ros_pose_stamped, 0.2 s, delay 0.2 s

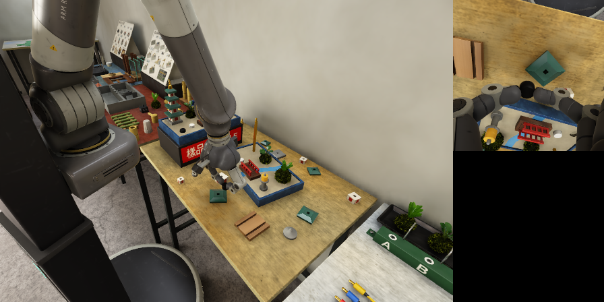R 284 -290 79, 11 -3 -99, 21 98 -1, 16, tips 0 -22 158, 30 113 167, 0 17 160, -30 111 167. Base. Camera -175 -585 581, 70 44 -56, 54 -84 0
pose: {position: {x: 0.2839, y: -0.2896, z: 0.0787}, orientation: {x: 0.104, y: 0.993, z: -0.010, w: 0.057}}
gripper: {position: 0.0160}
thumb: {thumb_x: 0.0000, thumb_y: -0.0224, thumb_z: 0.1584}
index: {index_x: 0.0303, index_y: 0.1127, index_z: 0.1668}
middle: {middle_x: 0.0000, middle_y: 0.0169, middle_z: 0.1602}
ring: {ring_x: -0.0303, ring_y: 0.1112, ring_z: 0.1673}
base: {forward: 0.0000, left: 0.0000, turn_left: 0.000}

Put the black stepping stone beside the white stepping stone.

pose: {position: {x: 0.3690, y: -0.2493, z: 0.1009}, orientation: {x: 0.283, y: 0.957, z: -0.019, w: 0.057}}
gripper: {position: 0.0012}
thumb: {thumb_x: 0.0000, thumb_y: -0.0195, thumb_z: 0.1565}
index: {index_x: 0.0303, index_y: 0.1134, index_z: 0.1663}
middle: {middle_x: 0.0000, middle_y: 0.0130, middle_z: 0.1584}
ring: {ring_x: -0.0303, ring_y: 0.1117, ring_z: 0.1670}
base: {forward: -0.0001, left: 0.0000, turn_left: 0.000}
